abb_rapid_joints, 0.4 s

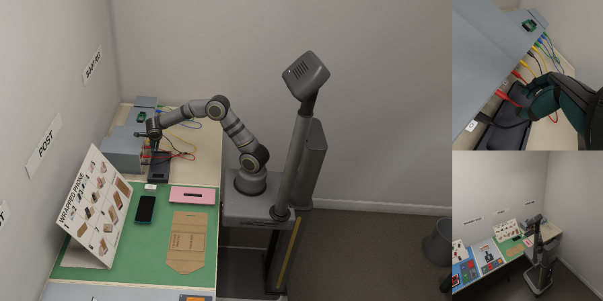R joints 30 39 20 88 -48 57 110, 518 -197 93, 8 16 -98, -10 -98 -17, 28, tips 13 18 104, 20 59 105, 5 59 105. Torso joints 589. Base. Camera 242 1213 1314, -4 -76 -65, -100 -1 8
MoveAbsJ [30.1,38.8,19.6,88.0,-47.8,57.1,109.8], vmax, fine, tool0;
g_MoveTo 28.3;
Set_thumb [13.3,18.4,104.3];
Set_index [19.7,59.3,105.3];
Set_middle [5.4,59.3,104.8];
Set_torso [588.7];
Set_base [0.0,0.0,0.0];

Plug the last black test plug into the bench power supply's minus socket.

MoveAbsJ [26.8,50.5,18.7,74.6,-48.6,61.2,104.2], vmax, fine, tool0;
g_MoveTo 28.5;
Set_thumb [13.3,18.2,104.2];
Set_index [19.8,59.8,105.1];
Set_middle [5.2,59.8,104.9];
Set_base [0.1,0.0,0.0];
